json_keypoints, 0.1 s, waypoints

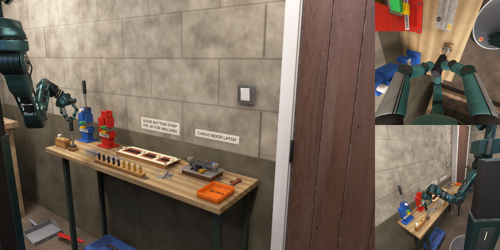R 64 491 199, 14 22 -97, -79 -57 -24, 17, tips 0 -17 151, 14 8 152, -15 9 152. Base. Camera 907 -1239 577, -8 97 -23, 100 8 -1
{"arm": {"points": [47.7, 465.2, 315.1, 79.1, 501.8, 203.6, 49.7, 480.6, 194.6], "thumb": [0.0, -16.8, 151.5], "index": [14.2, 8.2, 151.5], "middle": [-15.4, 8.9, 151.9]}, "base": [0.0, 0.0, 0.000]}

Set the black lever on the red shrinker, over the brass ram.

{"arm": {"points": [66.7, 476.4, 375.0, 92.4, 509.1, 261.9, 74.7, 496.4, 256.4], "thumb": [0.0, 5.2, 139.4], "index": [-11.8, -6.8, 132.5], "middle": [12.6, -8.1, 131.9]}, "base": [-0.2, 0.0, 0.000]}
